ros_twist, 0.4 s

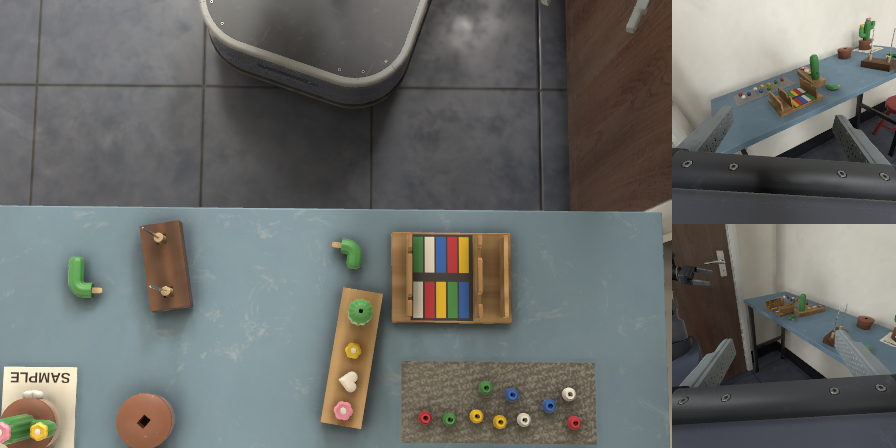R 356 -316 277, 34 93 -11, 94 -33 11, 110. L 223 472 208, 98 -7 -17, -11 -95 -28, 110. Base. Camera 768 304 1434, -12 -5 -99, -33 94 0

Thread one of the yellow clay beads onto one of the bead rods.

right_twist: {linear: {x: -0.006, y: 0.001, z: 0.002}, angular: {x: 0.00, y: 0.00, z: 0.00}}
right_gripper: {position: 0.110}
left_twist: {linear: {x: -0.006, y: 0.001, z: 0.001}, angular: {x: 0.00, y: 0.00, z: 0.00}}
left_gripper: {position: 0.110}
cmd_vel: {linear: {x: 0.026, y: -0.002}, angular: {z: 0.000}}
